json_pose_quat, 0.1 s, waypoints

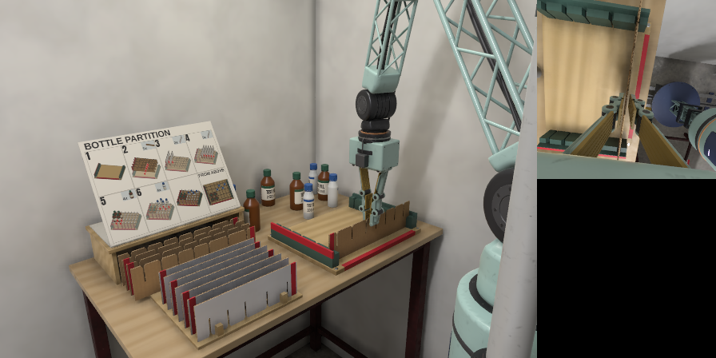R 537 -196 106, 0 0 -100, -100 0 0, 12. Camera -198 757 620, 75 -58 -31, -62 -78 -4
{"arm": {"position": [0.537, -0.196, 0.106], "rotation": [0.001, 0.707, -0.707, 0.002], "gripper": 0.012}}

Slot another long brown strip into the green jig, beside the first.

{"arm": {"position": [0.537, -0.196, 0.126], "rotation": [0.003, 0.708, -0.707, 0.001]}}
